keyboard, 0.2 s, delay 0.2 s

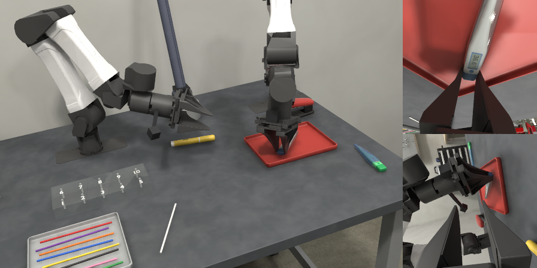R -32 476 916, 96 26 -8, -27 96 -8, 34. L 151 579 929, -14 96 -25, 86 -1 -50, 20. Camera 599, -5 49 87, 100 9 0

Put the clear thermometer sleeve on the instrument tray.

L> r1 w1 z16
